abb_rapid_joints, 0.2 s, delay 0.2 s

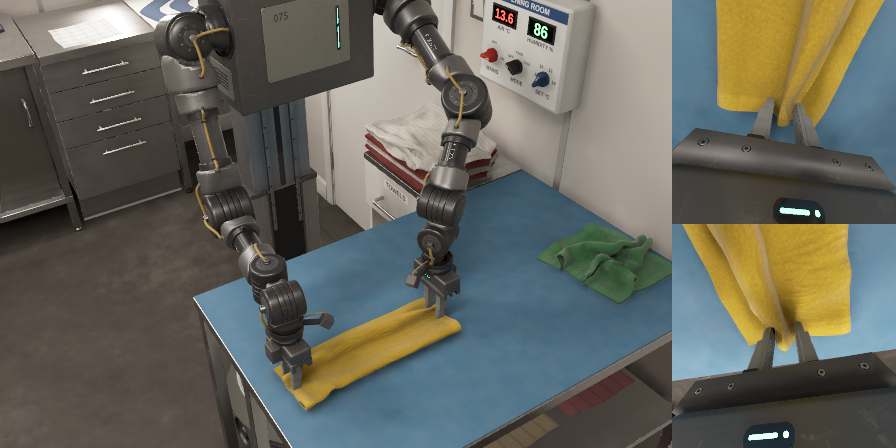R joints 18 2 5 74 2 -91 -98, 523 -306 841, 0 0 -100, 100 0 0, 28. L joints 68 -2 -121 55 -53 -2 62, 522 70 840, 0 0 -100, -100 -1 0, 27. Torso joints 939. Base. Camera 1471 -735 1959, -70 41 -58, 53 85 -4
T_ROB_R: MoveAbsJ [17.6,1.7,5.1,73.6,2.2,-91.2,-97.8], vmax, fine, tool0;
T_ROB_R: g_MoveTo 27.6;
T_ROB_L: MoveAbsJ [67.8,-1.6,-121.4,54.8,-52.6,-2.0,62.3], vmax, fine, tool0;
T_ROB_L: g_MoveTo 27.3;
Set_torso [939.5];
Set_base [0.0,0.0,0.0];

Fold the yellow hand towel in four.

T_ROB_R: MoveAbsJ [16.4,1.6,5.3,75.3,2.0,-91.7,-97.8], vmax, fine, tool0;
T_ROB_R: g_MoveTo 37.7;
T_ROB_L: MoveAbsJ [67.8,-1.0,-121.0,57.0,-52.8,-3.4,63.3], vmax, fine, tool0;
T_ROB_L: g_MoveTo 37.6;
